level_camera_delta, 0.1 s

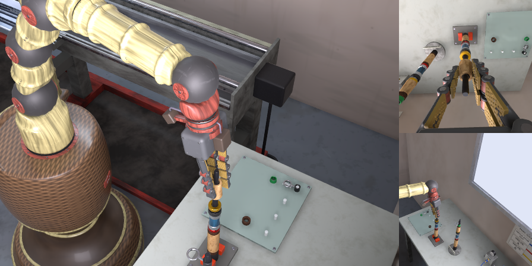R 34 837 600, 15 98 -10, 52 1 85, 25. Camera 1166, 0 75 67, 100 0 0

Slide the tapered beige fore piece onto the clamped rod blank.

R499528500500500500494
